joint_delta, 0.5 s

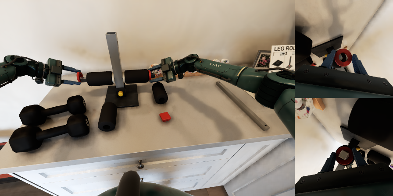R joints 86 33 -94 59 -30 43 62, 671 -99 124, 36 82 -44, -76 -2 -65, 52. L joints 86 44 -89 50 -39 57 60, 680 273 134, 45 -71 -54, 76 -1 64, 52. Torso joints 418. Base. Head -7 40. Camera 114 -10 442, 76 -9 -64, -12 -99 0

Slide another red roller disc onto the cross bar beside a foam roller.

R501497498499499496505515 L500500500500500500500490 B500500500
